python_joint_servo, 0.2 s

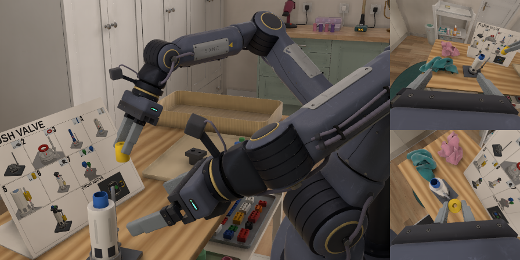R joints 4 47 55 84 128 -57 2, 530 59 254, 27 42 -86, 84 -55 0, 30. L joints 41 -37 -13 137 49 42 90, 296 356 302, 85 -5 -52, -1 -100 8, 110. Torso joints 505. Base. Camera -20 947 670, 36 -87 -35, -92 -38 -1
right.servo_j([0.079, 0.820, 0.965, 1.472, 2.237, -0.986, 0.036])
right.gripper.move(0.030)
left.servo_j([0.716, -0.640, -0.219, 2.399, 0.857, 0.737, 1.573])
left.gripper.move(0.110)
torso.move(0.505)
base.move(0.000, 0.000, 0.000)

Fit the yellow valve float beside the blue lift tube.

right.servo_j([0.008, 0.916, 0.991, 1.377, 2.241, -1.036, -0.094])
right.gripper.move(0.020)
